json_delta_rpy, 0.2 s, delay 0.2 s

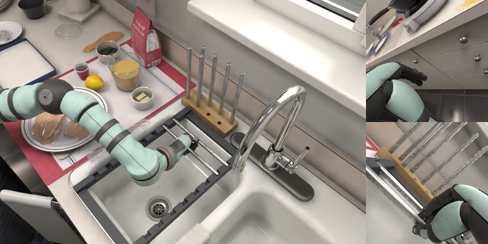R 92 -871 24, 34 -32 -88, 64 -61 47, 7, tips 13 29 105, 17 48 105, 4 48 105. L 396 360 41, 0 0 -100, -100 0 0, 81, tips 13 10 103, 18 -89 104, 3 -89 105. Base. Camera -392 -875 775, 61 3 -79, 6 -100 1

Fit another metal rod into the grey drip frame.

{"right": {"grip": 0.11, "thumb": {"thumb_x": -1.1, "thumb_y": -10.9, "thumb_z": 3.0}, "index": {"index_x": 0.2, "index_y": 7.9, "index_z": 2.1}, "middle": {"middle_x": 0.0, "middle_y": 3.7, "middle_z": 1.1}}}
